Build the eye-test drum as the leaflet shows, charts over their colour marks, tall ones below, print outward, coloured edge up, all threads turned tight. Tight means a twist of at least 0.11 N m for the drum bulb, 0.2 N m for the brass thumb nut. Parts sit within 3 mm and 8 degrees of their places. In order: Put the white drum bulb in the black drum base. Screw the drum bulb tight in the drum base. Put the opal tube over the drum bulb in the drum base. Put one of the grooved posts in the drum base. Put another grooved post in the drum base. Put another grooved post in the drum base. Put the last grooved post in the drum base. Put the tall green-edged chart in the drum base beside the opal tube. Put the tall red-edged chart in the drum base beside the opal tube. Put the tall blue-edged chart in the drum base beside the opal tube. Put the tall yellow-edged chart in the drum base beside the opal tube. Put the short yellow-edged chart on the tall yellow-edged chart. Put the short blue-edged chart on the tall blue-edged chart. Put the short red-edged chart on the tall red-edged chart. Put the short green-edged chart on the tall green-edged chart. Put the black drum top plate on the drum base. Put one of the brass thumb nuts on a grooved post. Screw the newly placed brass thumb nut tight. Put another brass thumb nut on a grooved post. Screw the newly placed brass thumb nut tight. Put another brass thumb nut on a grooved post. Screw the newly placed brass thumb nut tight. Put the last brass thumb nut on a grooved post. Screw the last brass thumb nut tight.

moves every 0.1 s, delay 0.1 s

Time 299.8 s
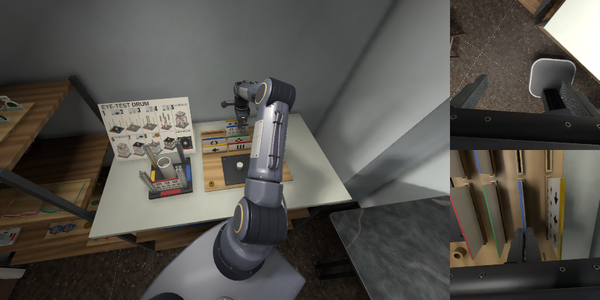C553 R520667422500600500486500599002e535574354 L363611259500600500574500568110e416537203 E458552

R500448498
R500450499
R498458497
R491467490499497500500
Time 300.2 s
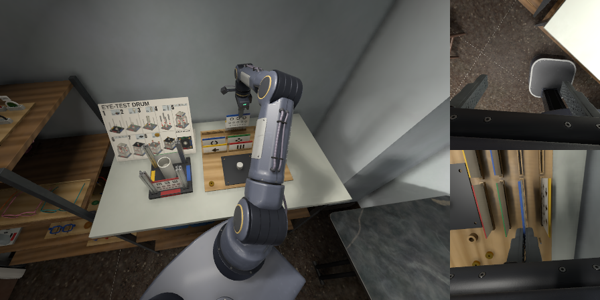C553 R520647422500600500486500599002e535565349 L363611259500600500574500568110e417537204 E458552

R481471482500493500500
R469475472500485500500
R460477464500477500500
R456480460500470500500
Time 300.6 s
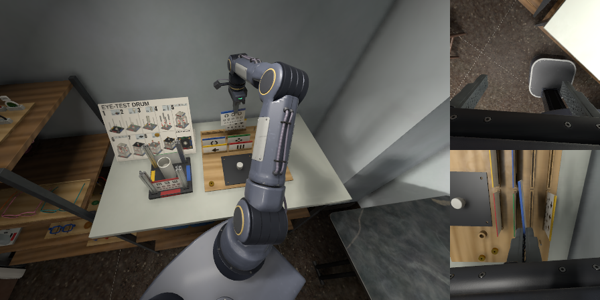C553 R510636414500600500471500596002e534558343 L363611259500600500574500568110e416537204 E458552

R455481459500466500500
R454482458499464500500
R454482458499464500500
R454482459500464500500
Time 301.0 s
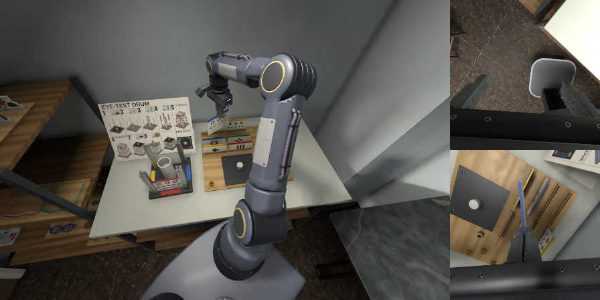C553 R492629397500600500430500571002e533550334 L363611259500600500574500568110e417537204 E458552

R454481459500464500500
R455482458500465500500
R454482458500465500500
R455482459499466500500
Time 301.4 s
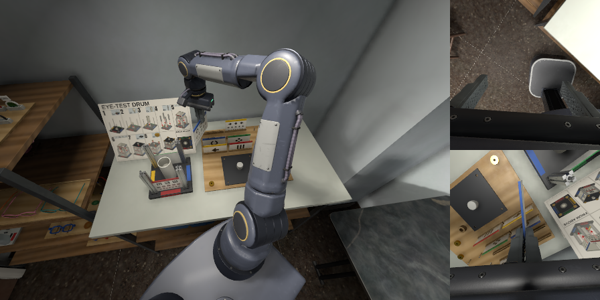C553 R473621380500600501404500527002e530546330 L363611259500600500574500568110e417537204 E458552

R456483460499468500500
R460488463500475501500
R465494467500483501500
R476503477500491500500e488505508
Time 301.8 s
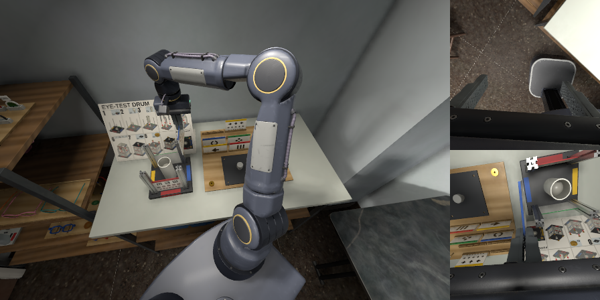C553 R455616365500600501401500487002e525545329 L363611259500600500574500568110e417537204 E458552

R485511486
R494520494
R499523498
R502516499
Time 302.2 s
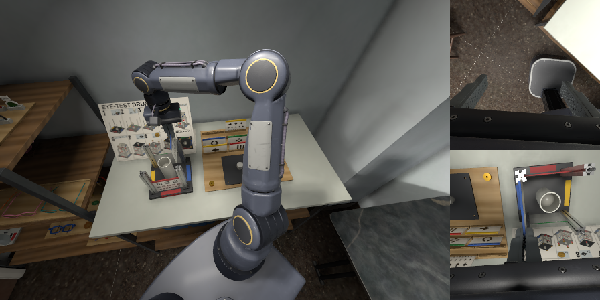C553 R449622360501600500402501481002e521547332 L363611259500600500574500568110e417537204 E458552

hold
hold
hold
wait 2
R501499500
